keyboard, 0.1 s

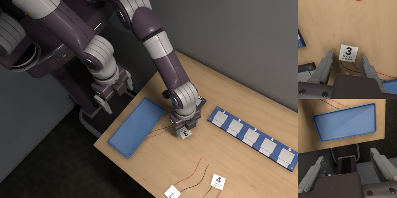R -163 607 329, 0 100 0, -61 0 -79, 94. L 53 768 276, 5 100 -8, -89 1 -46, 57. Camera 806, -9 88 46, 99 10 0

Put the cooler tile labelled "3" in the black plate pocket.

L> f2 s2
